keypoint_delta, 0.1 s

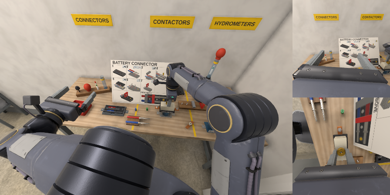R 136 491 431, 0 100 1, 10 -1 100, 27. L -275 302 321, 17 9 98, 98 10 -18, 110. Base. Head 21 46. Camera 609, 0 72 69, 100 0 0

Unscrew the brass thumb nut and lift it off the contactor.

R499500499521499507478500490 L500500500500500499500500499 B500500500 E501500
